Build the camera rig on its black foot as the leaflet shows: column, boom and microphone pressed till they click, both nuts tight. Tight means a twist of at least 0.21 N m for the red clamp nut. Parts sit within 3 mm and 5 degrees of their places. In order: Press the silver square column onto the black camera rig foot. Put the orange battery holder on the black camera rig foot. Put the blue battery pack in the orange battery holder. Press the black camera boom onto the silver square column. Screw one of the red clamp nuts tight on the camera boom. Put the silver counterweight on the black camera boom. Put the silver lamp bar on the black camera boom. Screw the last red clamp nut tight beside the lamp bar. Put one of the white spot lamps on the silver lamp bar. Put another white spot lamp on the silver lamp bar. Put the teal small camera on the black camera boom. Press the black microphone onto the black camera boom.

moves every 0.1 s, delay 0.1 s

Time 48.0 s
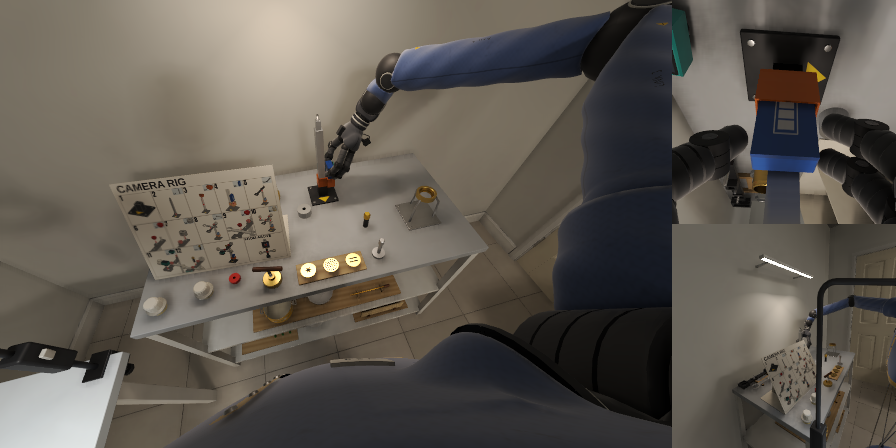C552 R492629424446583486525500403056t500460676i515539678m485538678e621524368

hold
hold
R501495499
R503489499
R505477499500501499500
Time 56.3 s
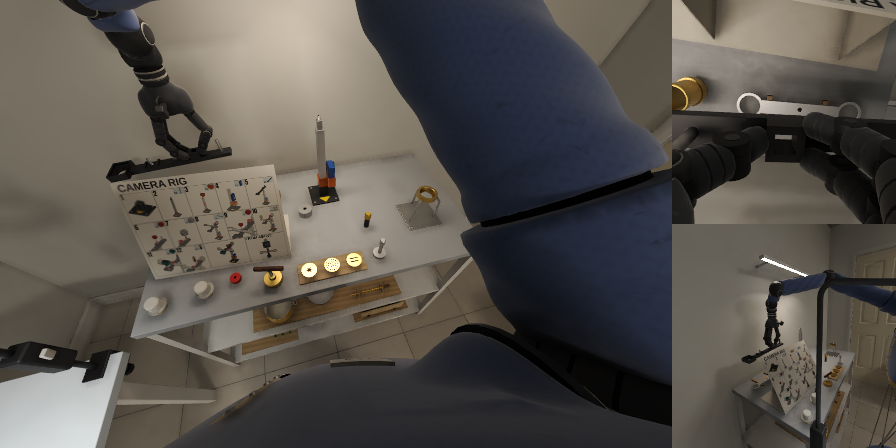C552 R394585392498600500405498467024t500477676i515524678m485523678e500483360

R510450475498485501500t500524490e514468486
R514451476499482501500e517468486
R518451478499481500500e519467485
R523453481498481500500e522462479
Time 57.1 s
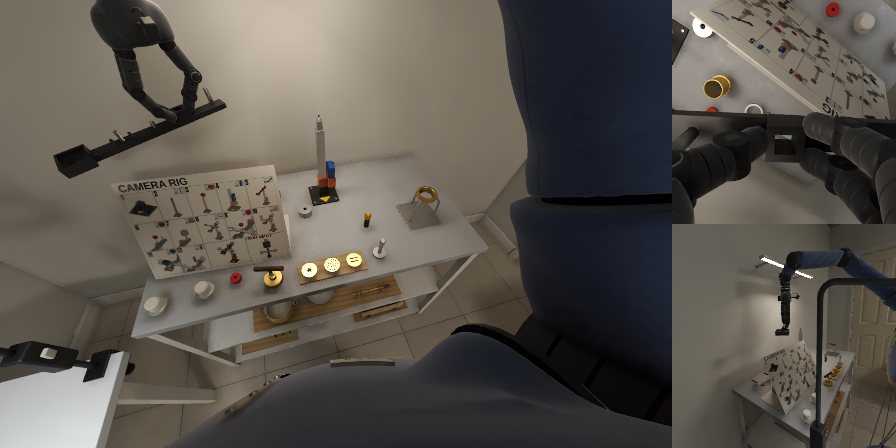C552 R415552379498600499434498425024t500477676i515524678m485523678e523451344

R552485504498481500500e544484495
R553493507498481500500e544491500
R552498508498481500500e544498505
R551504511499481500500
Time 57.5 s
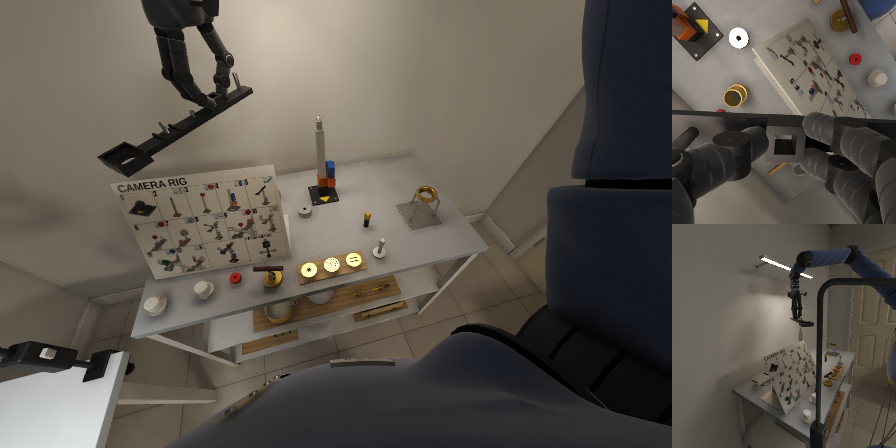C552 R438549382498600498458497409024t500477676i515524678m485523678e543446343

R550508513499481500500
R548510516499481499500
R546513518499481499500e529501500
R544515520499481499500e526502501
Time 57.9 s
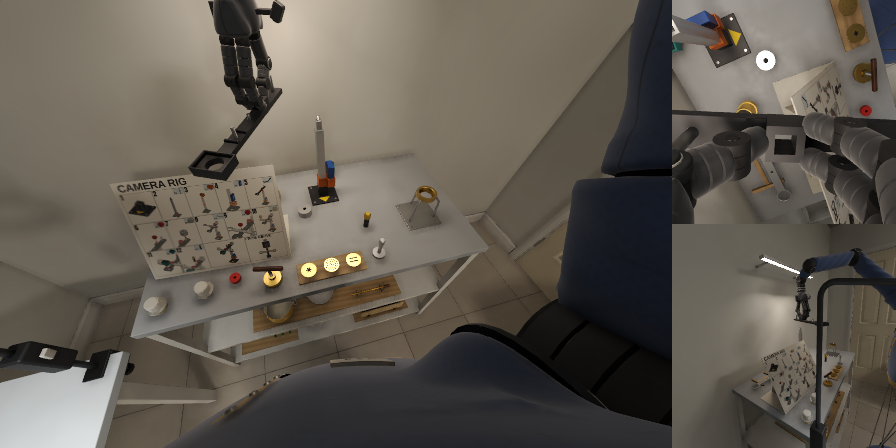C552 R462555390499600497490497401024t500477676i515524678m485523678e559446343

R544516523499482499500e524504502
R540517525499482500500
R536517526499482500500e521516514
R529514523500485499500e517517516
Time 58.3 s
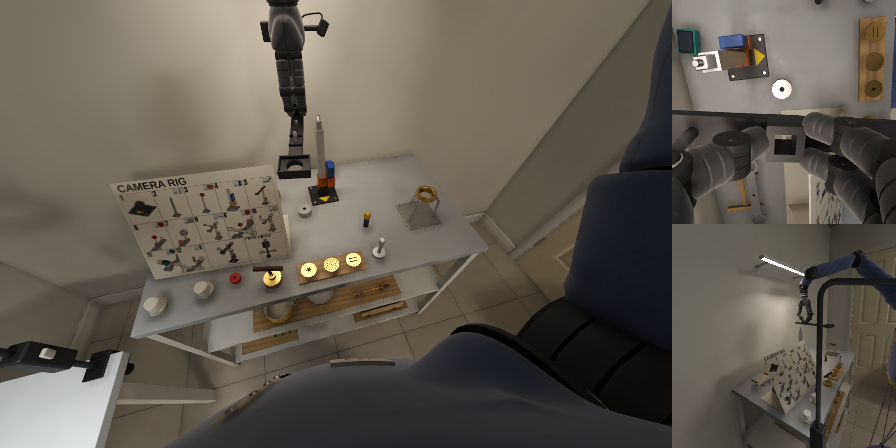C552 R479564402500600497518497402024t500477676i515523678m485523678e570449345

R520510516500490499500e510514512
R510504508500495499500e505511509
Re500506506
hold
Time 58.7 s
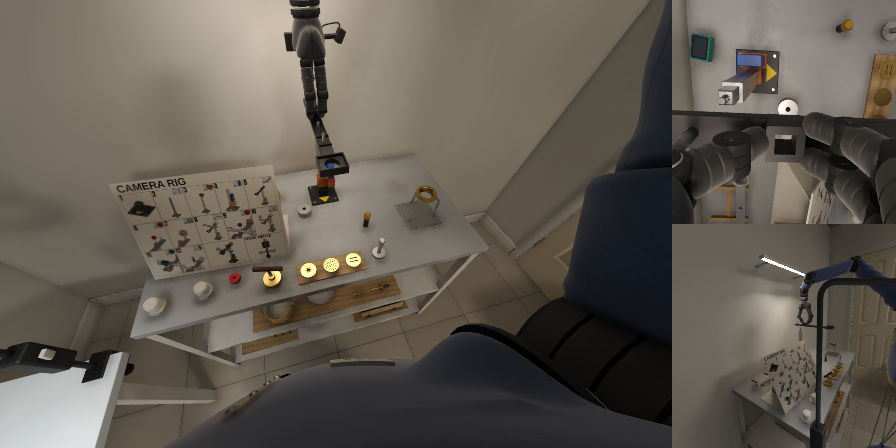C552 R483566405500600498525498403024t500477676i515524678m485523678e574453348

R499497498499500499500
Rt500523491
R500498499498500500500
hold
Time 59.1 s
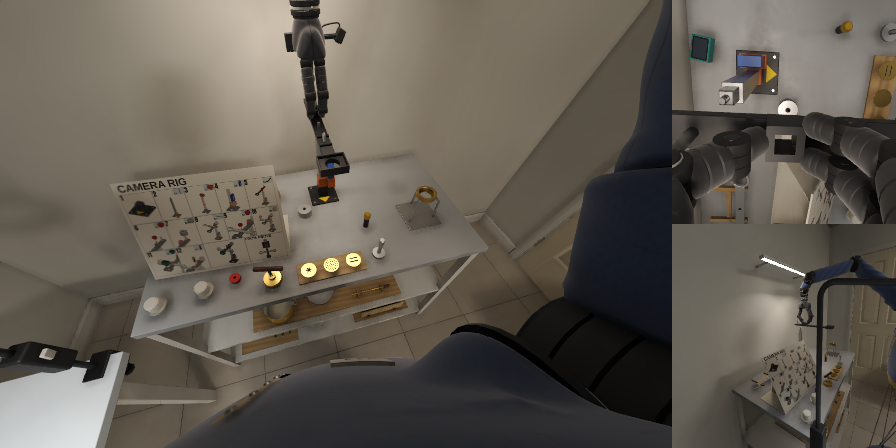C552 R483566405501600497525497403024t500477676i515523678m485523678e574453349

hold
hold
R498497498
R497497498i500476490m500477490
R497497498
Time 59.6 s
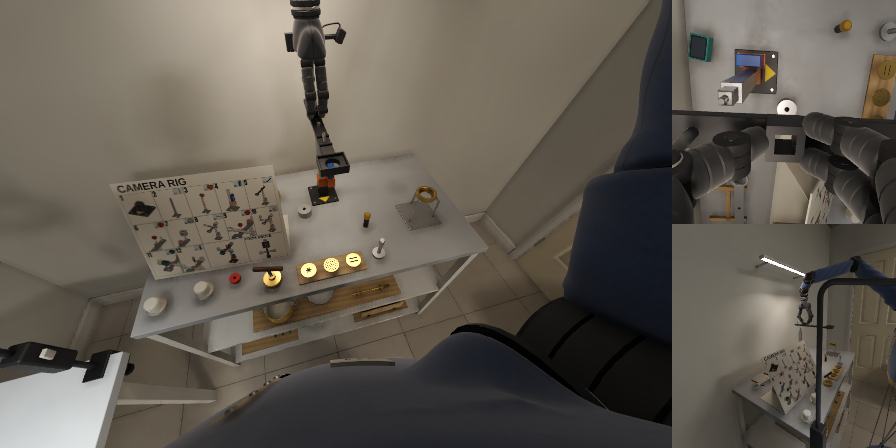C552 R483566405501600497525497403024t500477676i515523678m485523678e574453349

hold
hold
R500498504
R500499512498500499500
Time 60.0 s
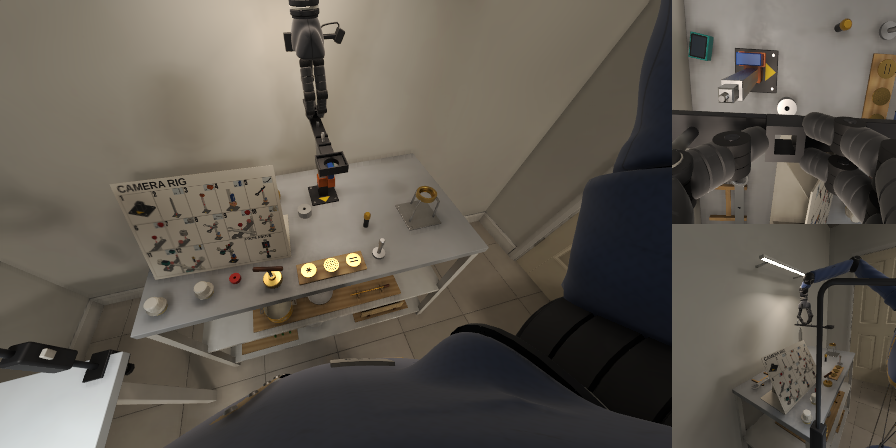C552 R483566406501600497525497403024t500477676i515523678m485523678e573453349

R500501520
R500502525498499498500
R501502526498499498500
R501504523
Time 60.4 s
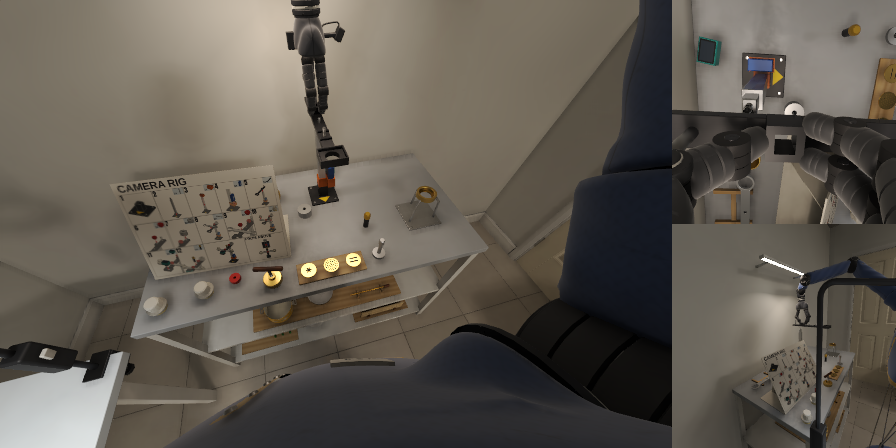C552 R483568415502600494525494403024t500477676i515523678m485523678e566456352

R500510514499500499500
R501515505
R500515500e503518514
R499510499e506518514
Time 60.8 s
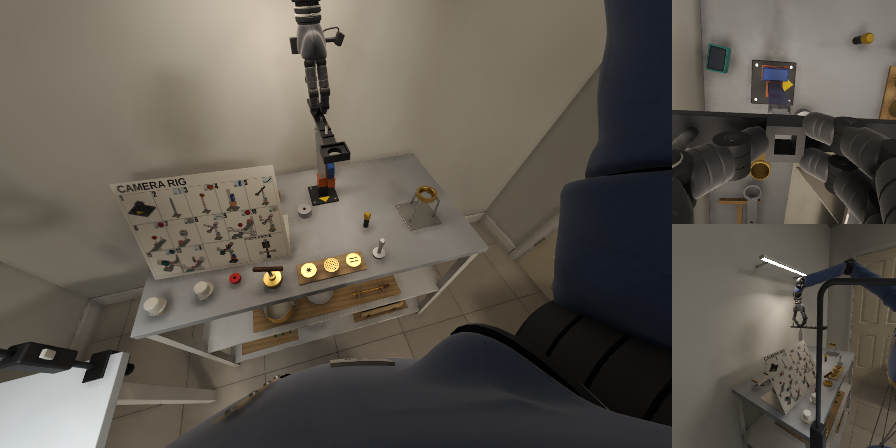C552 R484574421503600493525493404024t500477676i515523678m485523678e565461357

R499505499e502512509
R498502498e498506505
Re497503503
R499498498
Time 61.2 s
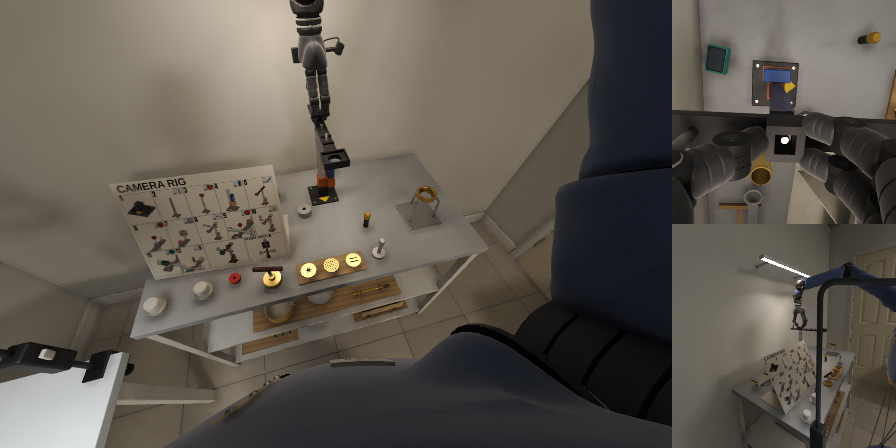C552 R484577421503600494525493403024t500477676i515523678m485523678e566463359

hold
hold
R499500498t500525489i500478492m500479492
R499504498
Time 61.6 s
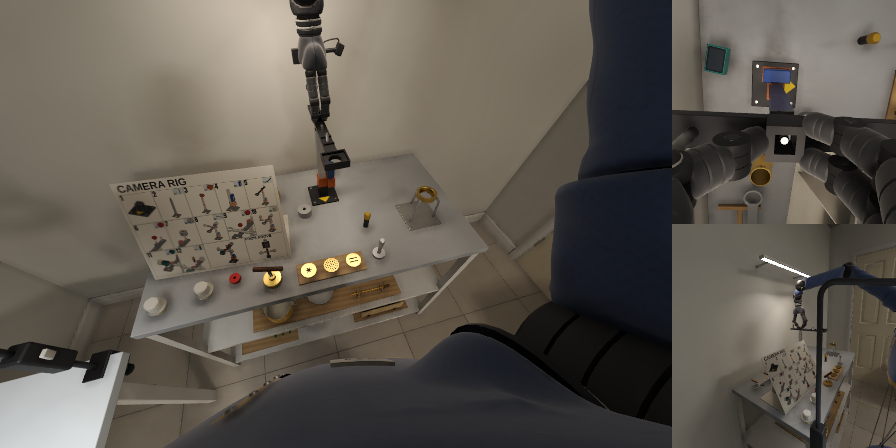C552 R484577421503600494525493403024t500477676i515523678m485523678e566464359

R499506498
R499506498
R499504498
hold
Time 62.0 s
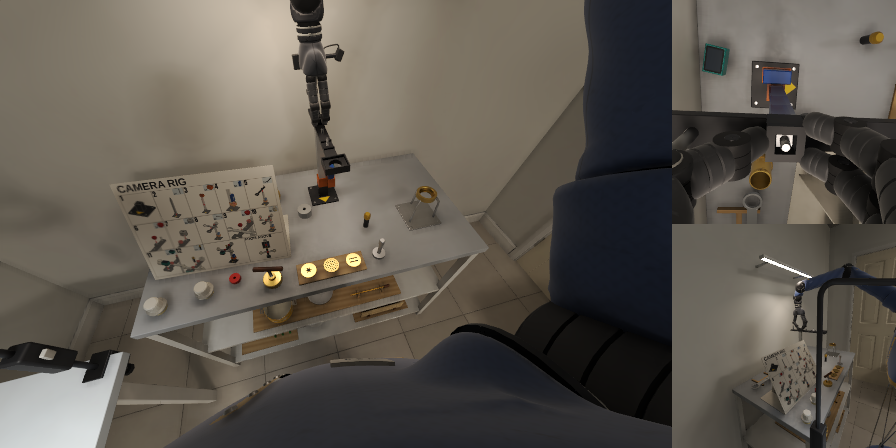C552 R484580421503600494525493404024t500478675i515524679m485524678e566465360

R499498498499500500500
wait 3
R499499498
R499501498
R499502498
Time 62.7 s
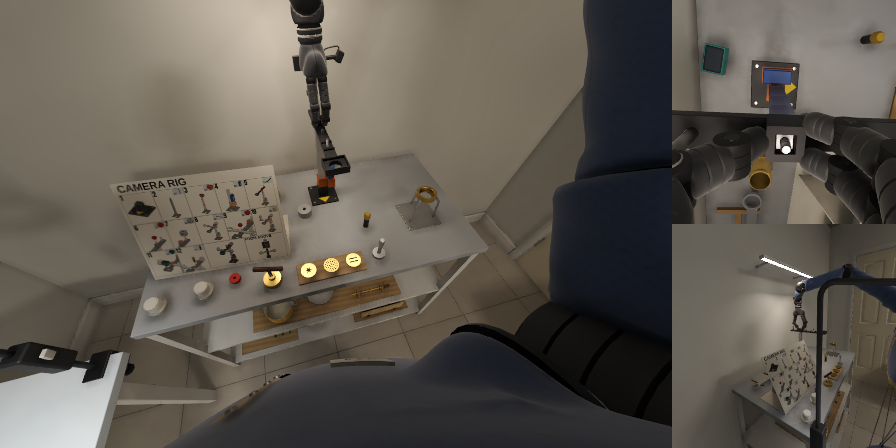C552 R484581421503600494525493404024t500478675i515524679m485524678e567466360

R499503498
R499503498
R499504498
R499506498
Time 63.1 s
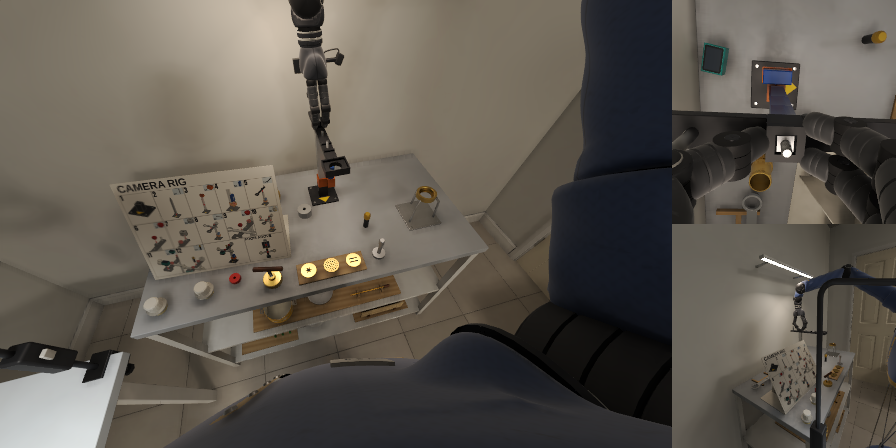C552 R484582421503600494525493404024t500478675i515524679m485524678e567467361

R499508498
R499510498
R499498499
hold
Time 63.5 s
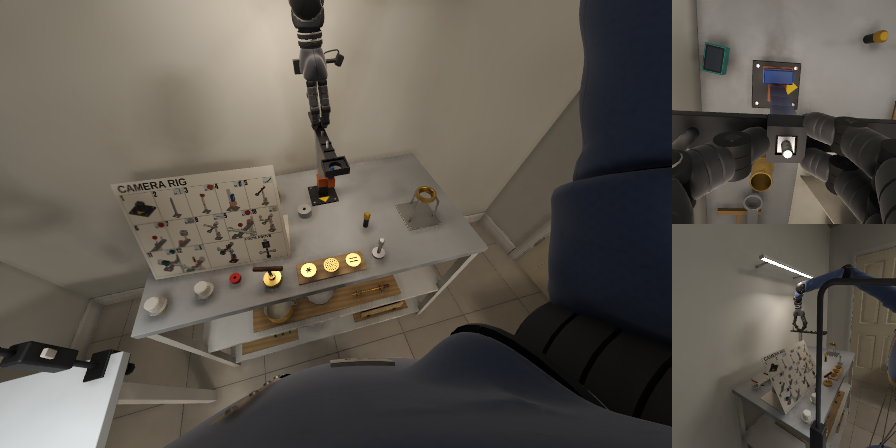C552 R484582422503600494526494404023t500478675i515524679m485524678e566467362

hold
hold
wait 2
R499496497
R499494497
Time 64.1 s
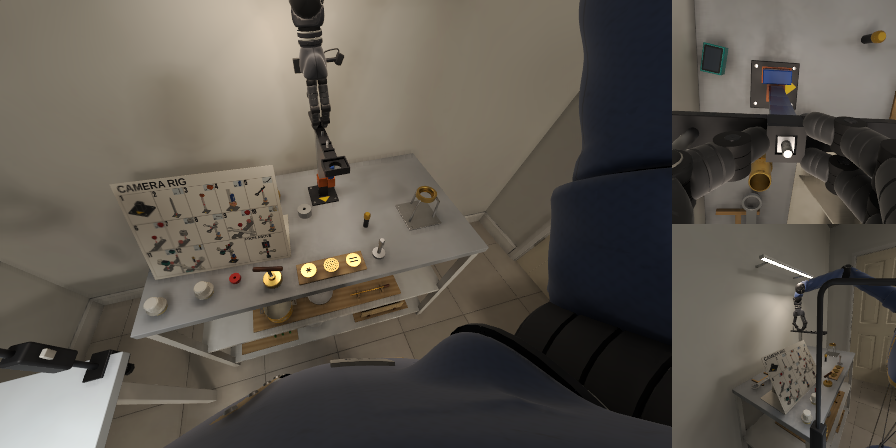C552 R484582421503600493525493404024t500478675i515524679m485524678e567467361

hold
R498494498
hold
hold
R498497498501501500500t500513495i500489496m500489496
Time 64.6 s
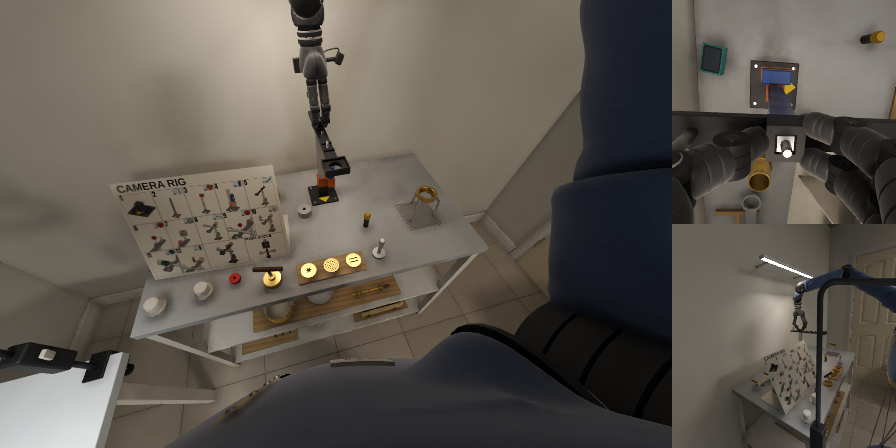C552 R484582421503600493525492404024t500478675i515524679m485524678e567466361

R498498498t500501500i500500501m500499500
R499498498500500500500t500498500i500502500m500501500
Rt500498500i500503500m500503500
Rt500497499i500504499m500504499
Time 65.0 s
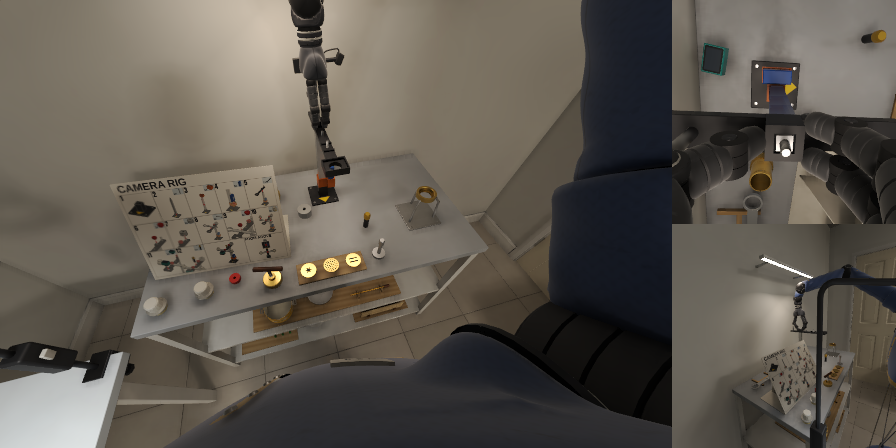C552 R484582421503600494525493403029t500474676i515526679m485526679e567467361

Rt500493500i500507500m500507500
Rt500492501i500505500m500505500
Ri500503499
Rt500495501
